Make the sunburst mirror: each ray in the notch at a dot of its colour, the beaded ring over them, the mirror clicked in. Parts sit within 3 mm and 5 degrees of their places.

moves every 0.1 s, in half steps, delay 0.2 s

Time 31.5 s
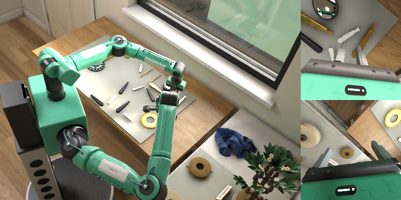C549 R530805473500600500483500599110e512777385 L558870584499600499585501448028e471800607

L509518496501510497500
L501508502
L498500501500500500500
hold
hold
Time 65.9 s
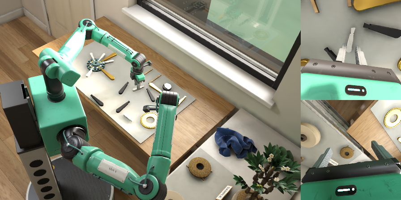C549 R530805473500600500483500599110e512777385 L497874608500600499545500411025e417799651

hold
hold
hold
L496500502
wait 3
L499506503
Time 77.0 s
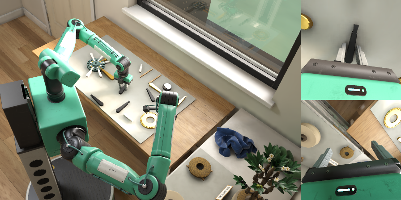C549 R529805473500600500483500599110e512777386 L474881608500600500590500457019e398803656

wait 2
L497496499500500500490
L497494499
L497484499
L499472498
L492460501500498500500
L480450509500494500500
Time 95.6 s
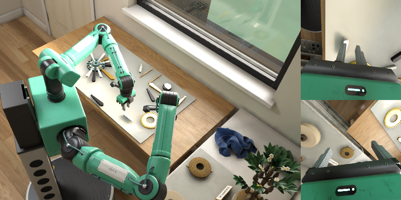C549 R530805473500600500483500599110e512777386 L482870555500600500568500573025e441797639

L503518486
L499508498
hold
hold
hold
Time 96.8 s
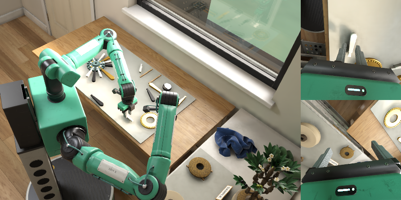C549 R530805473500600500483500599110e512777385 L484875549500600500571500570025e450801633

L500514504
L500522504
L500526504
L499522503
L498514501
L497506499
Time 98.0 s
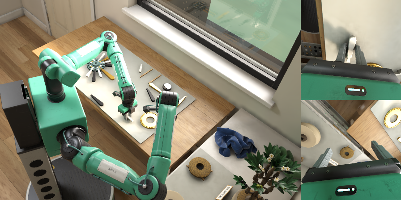C549 R530805473500600500483500599110e512777385 L484881550500600500572500570025e450805633

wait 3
L498496501
L498492501
Re501500502 L498484501e498486501
L496474500
L492460506499498498500
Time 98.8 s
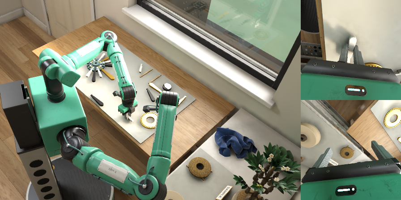C549 R530805473500600500483500599110e512777385 L484881550500600500572500570015e449804633

L485448520500494500500
L470452541500486500500
L452468565500480500500
L436484584500474500500e396488563
L427494597500468500500
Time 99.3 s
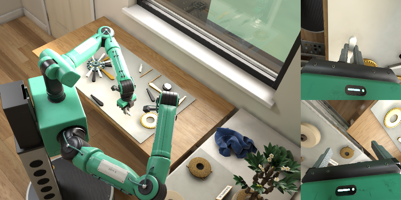C549 R530805473500600500483500599110e511777385 L481871554500600500568500573015e444799637

L422498602500466500500
L419500605501466502500
L418498603501466502500
L418500601500466500500
L416500602500466500500
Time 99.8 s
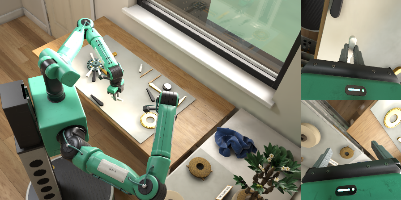C549 R529805473500600500483500599110e511777385 L464869579500600500546500589015e410799653

L416500602501464502500
L417498599503466501500
L417498599503466501500
L416498598502466499500
L414498598500466500500e360522439
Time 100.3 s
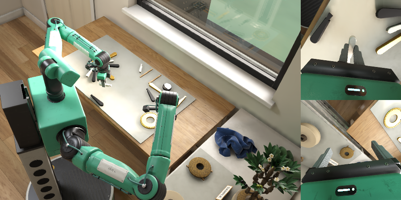C549 R529805473500600500483500599110e512777385 L440869608500600500513500599015e356804652

L413498597500466500500e377526433
L413500597501466502500e392526433
L416500593503466501500e411518436
L415502591503466501500e425516439
L423510579501472502500e444510450
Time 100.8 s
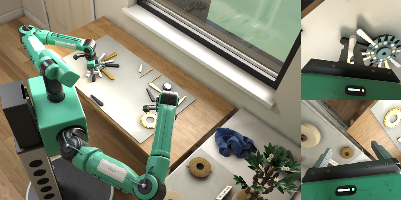C549 R529805473500600500483500599110e512777386 L418869634500600500482500598015e324810636

L438526564501476502500e463504466
L459534542500484500500e480500480
L481528521502492499500e492504491
L492518508e499502498
L498506501
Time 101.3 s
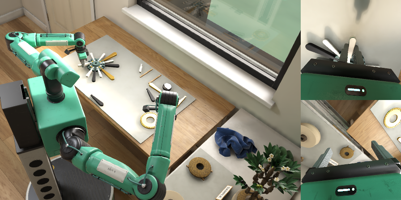C549 R529805473500600500483500599110e512777386 L403875651500600499462500593015e314812627

hold
hold
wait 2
L500496496
hold
L501498497
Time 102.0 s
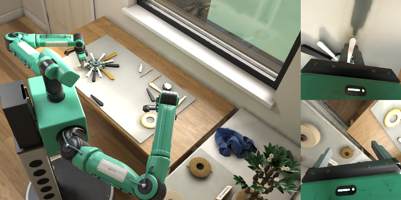C549 R529805473500600500483500599110e512777386 L403877651500600500461500592015e314811627

hold
hold
hold
L498502496
L498508496
L497510497
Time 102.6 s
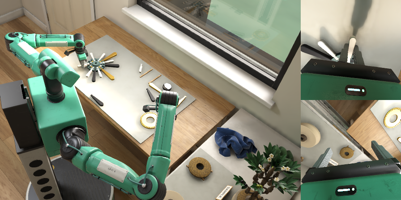C549 R529805473500600500483500599110e512777386 L403876651500600500462500592015e314811627

L497510499
L499510498
L499510498
L499510498
L499510498
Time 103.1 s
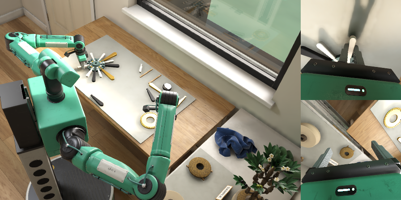C549 R529805473500600500483500599110e512777386 L403879651500600500461500592015e314811627

hold
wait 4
L497500499
hold
hold
L497500499500500500510
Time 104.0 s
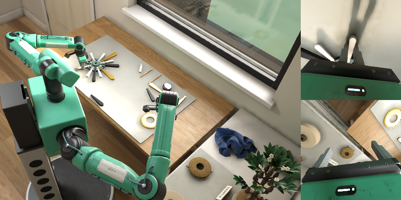C549 R529805473500600500483500599110e512777386 L403881651500600500461500592015e314811627

hold
hold
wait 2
L499494498
L499486498
L499474498
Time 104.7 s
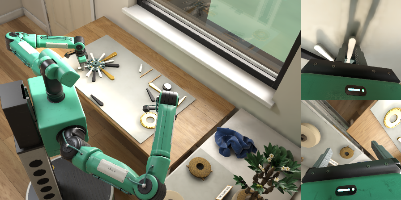C549 R529805473500600500483500599110e512777386 L403882651500600500461500592025e314811627

L506462498500502500500e503504503
L519450498500510500500e515506513
L540450502500524500500e533502531
L567464504500542500500e558492553
L593480503500556500500e580484570
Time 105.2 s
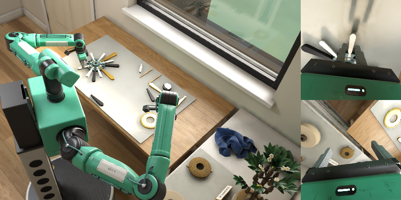C549 R529805473500600500483500599110e512777386 L405873651500600500466500594025e317811630

L611492504501566502500
L618496505502572499500
L622496504502576499500
L622496504502576499500
L624498505500574500500
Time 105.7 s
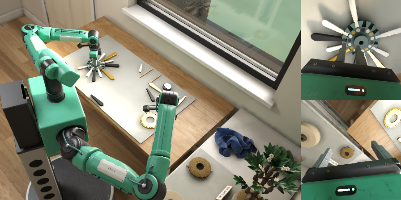C549 R530805473500600500483500599110e512777386 L432869652500600500521500598025e343806647

L622498506500574500500
L622496504502574499500e623480527
L620496505501574497500e622478519
L621496506501574497500
L620498505502574499500
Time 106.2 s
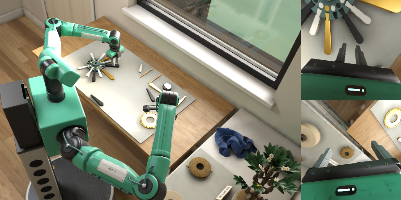C549 R529805473500600500483500599110e512777386 L464869653499600500578501563025e376801656

L620498505502572499500
L609504505502566499500
L585516505502554499500e590500487
L558524503501538497500
L529522502501520497500
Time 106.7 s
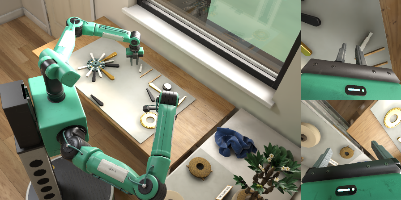C549 R530805473500600500483500599110e511777386 L492870654499600500600501510025e401800655

L511518500
L500508500500502500500
L498502501500500500500
hold
L497498499
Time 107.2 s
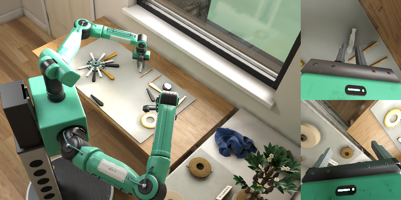C549 R529805473500600500483500599110e511777385 L501875655500600500600500491025e410801653

hold
hold
hold
L497496499
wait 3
L498506501
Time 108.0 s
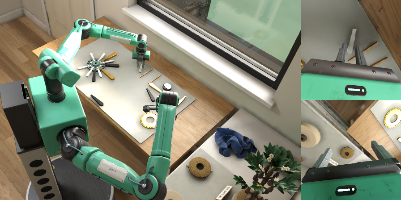C549 R529805473500600500483500599110e511777385 L501875655500600500600500491025e409801653

L499514503
L501522502
L501526502
L500522500
L497514499
L499504498
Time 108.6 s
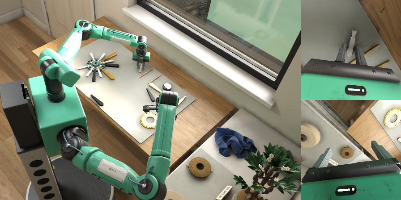C549 R529805473500600500483500599110e511777385 L501880655500600500600500491025e410804653

hold
hold
L497498499
L497498499500500500484
hold
hold
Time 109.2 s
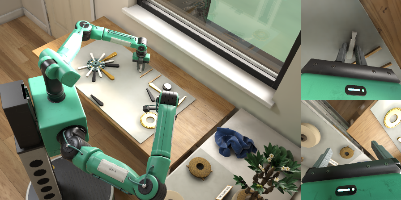C549 R529805473500600500483500599110e511777385 L501882655500600500600500491025e410804653

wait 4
L499494498
L499488498
L497476499
L496466500
L484454498500492500500
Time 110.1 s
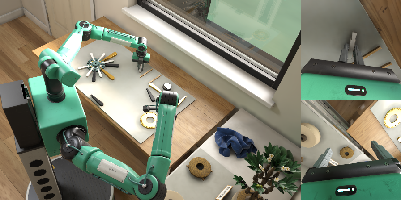C549 R529805473500600500483500599110e511777385 L501880655500600500600500491015e410803653

L468448497500480500500e472480506
L441456495500460500500e443480510
L416472493500444500500e420488511
L396490491498434501500e404498509
L389496490498428501500
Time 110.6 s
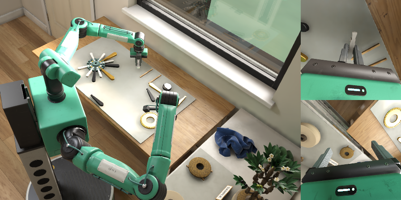C549 R530805473500600500483500599110e511777386 L492870655500600500599500512015e397799656

L384500489498424501500
L384500489500422500500
L386502489498422501500
L393504490498428501500
L411518491498440501500
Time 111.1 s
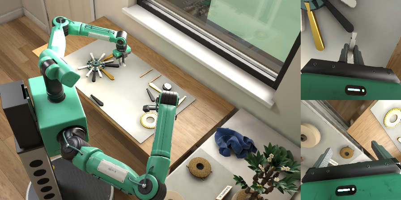C549 R529805473500600500483500599110e511777386 L466869653501600501576499566015e374801656

L433532492500456500500
L461532495500474500500
L481524497500488500500
L495512498
hold
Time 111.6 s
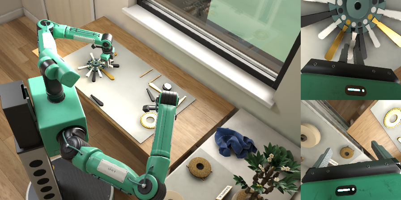C549 R529805473500600500483500599110e512777386 L446875652500600500537500593015e354805652

hold
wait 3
L502498499
hold
hold
hold
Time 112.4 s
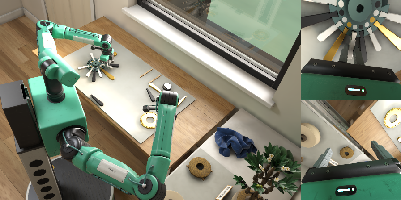C549 R529805473500600500483500599110e512777386 L445877652500600500536500593015e354805652

L498500496
L498504496
L498508496
L498510496
L499510498
L499510498
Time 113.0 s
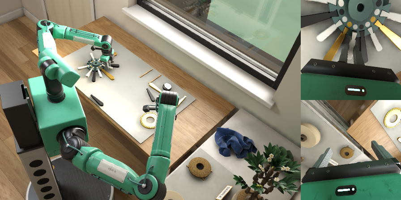C549 R529805473500600500483500599110e512777386 L445878651500600500536500593015e354805652

L499510498
L499508498
L499506498
L497504499
hold
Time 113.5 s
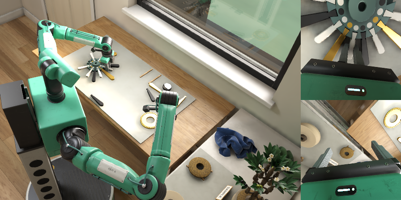C549 R529805473500600500483500599110e512777386 L445881651500600500536500593015e355805652

hold
L499498498500500500513
hold
hold
hold
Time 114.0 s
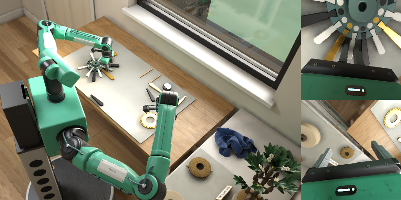C549 R529805473500600500483500599110e512777386 L445881651500600500536500593028e355805652

hold
L499496498
L499492498
L499482498
L499470498
L506458493500504500500
L519448483500508500500
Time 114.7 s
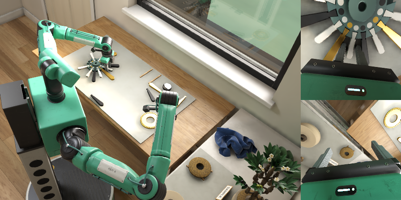C549 R529805473500600500483500599110e512777386 L446879651500600500536500593028e354805652

L542454466500514500500e545486513
L567468449500520500500e573482518
L588484431500526500500e601478521
L600492424500530500500
L605494420500532500500
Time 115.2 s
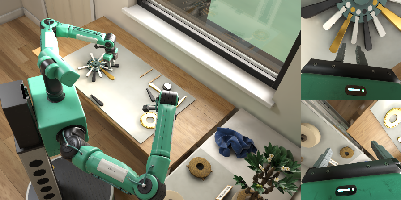C549 R529805473500600500483500599110e512777386 L456870643500600500547500588028e368802655

L604498418500532500500
L604500418500532500500
L606498417500534500500e638490486
L604498418500534500500e634490477
L605496420501532497500e628492468
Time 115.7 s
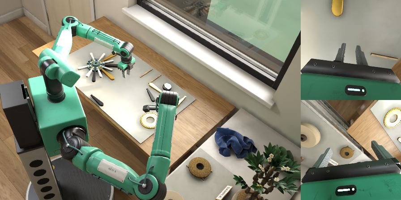C549 R529805473500600500483500599110e512777386 L484869622499600500570500571028e402799655

L605498420501532497500e626494458
L602500423499532498500
L588506431499528498500
L566518447499520498500
L542526466499514498500
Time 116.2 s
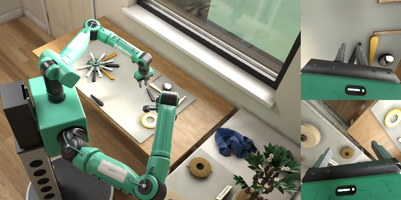C549 R530805473500600500483500599110e511778386 L511870601500600500588500548028e433798644

L521524484
L507514495
hold
L496500502
hold
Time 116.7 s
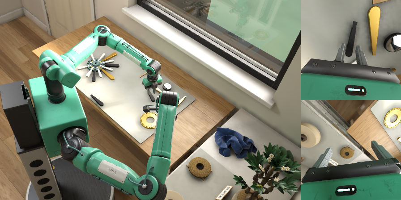C549 R530805473500600500483500599110e511778386 L519875594500600500592500540028e440801640

hold
hold
hold
L496498502
hold
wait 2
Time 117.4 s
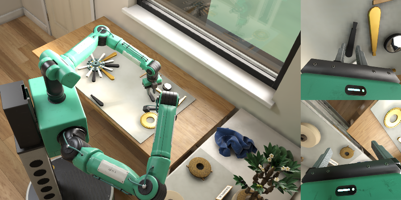C549 R530805473500600500483500599110e511778386 L519875595500600500592500540028e439801640

L498506501500502500500
L496516502
L496524502
L498526501
L500522500
L498514501
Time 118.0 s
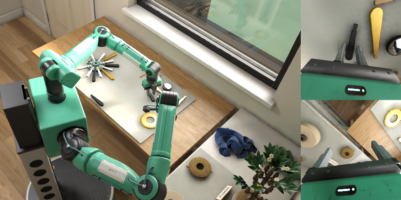C549 R529805473500600500483500599110e511778386 L518879595500600500592500539028e440803640

L498506501
hold
hold
hold
L497498499500500500484
hold
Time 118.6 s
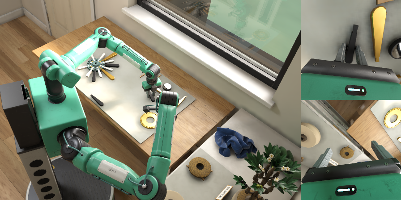C549 R529805473500600500483500599110e511778386 L518882595500600500592500539028e440805640

hold
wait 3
L498496501502500499490
L498492501
L497484499500500500500
L497472499
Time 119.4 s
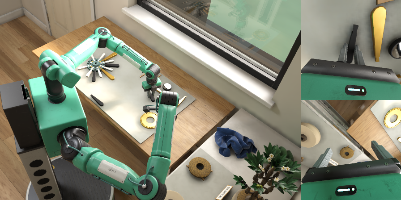C549 R530805473500600500483500599110e511778386 L518881595500600500592499539018e440804640

L492460506500494500500
L481450517500486500500
L462454534500472500500e459474522
L441466554500454500500e437476532
L420482572498438501500
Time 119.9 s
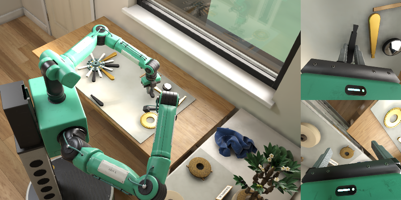C549 R530805473500600500483500599110e511778386 L515871599500600500587499549018e435800643

L408494584498428501500
L406498589500422500500
L404500590500422500500e387506532
L404498590500422500500e388500523
L402498591500422500500
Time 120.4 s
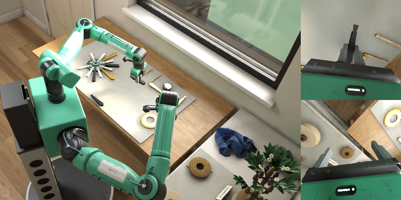C549 R529805473500600500483500599110e511777386 L493869620500600500541500591018e407799654

L401500589498420501500
L404498590498422501500
L404498590501422502500
L404498590501422502500
L405498587500422500500
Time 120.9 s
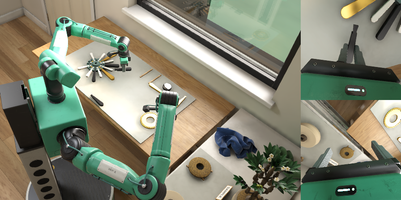C549 R529805473500600500483500599110e511778386 L468869644500600500471500596018e376802656

L403498588500422500500
L403498588500422500500
L402498591500422500500
L405500587500424500500
L409500586501424502500
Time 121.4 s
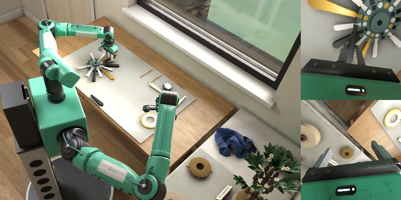C549 R529805473500600500483500599110e512778386 L445869666500600499419500559018e356805652

L419510575501434502500
L437526556502448499500e474508485
L458532538502464499500e485508491
L476528519500482500500e497504497
L492516506500494500500e504500500
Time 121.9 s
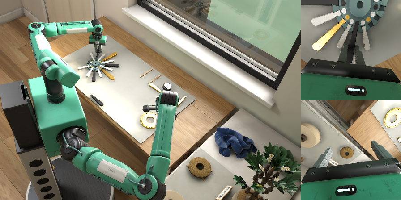C549 R529805473500600500483500599110e512778386 L425874686500600500400500502018e341808647

Le502500499
hold
hold
L499498498
hold
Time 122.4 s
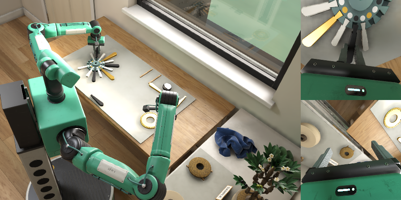C549 R529805473500600500483500599110e512778386 L423877687500600500400500499018e341808647

hold
L502496495
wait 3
L499500498
L499504498
L501508497
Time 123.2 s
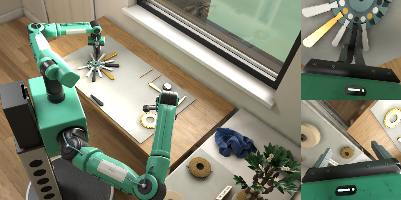C549 R529805473500600500483500599110e512778386 L424877687500600500400500499018e342808647

L501510497
L499510498
L498510496
L498508496
L499510498
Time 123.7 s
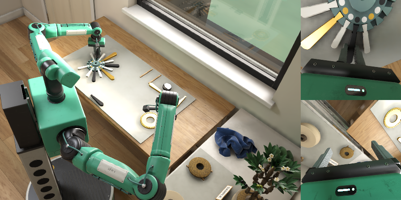C549 R529805473500600500483500599110e512778386 L424880687500600499400500499018e342808647

L499508498
L499502498
L499500498500502500500
hold
hold
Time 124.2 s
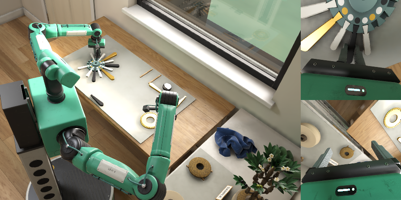C549 R529805473500600500483500599110e512778386 L424882687500600500400500499018e342807647

L499498498
hold
hold
hold
L499498498500500500510
L499498498500500500507
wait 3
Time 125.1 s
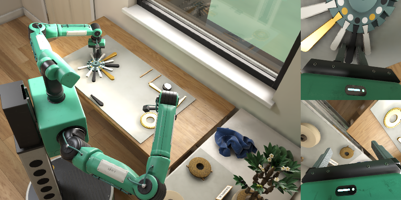C549 R529805473500600500483500599110e512778386 L424882687499600500400499500025e343807647

L499494498
L499488498
L499476498
L500464496
L511452484
L528448468500502500500
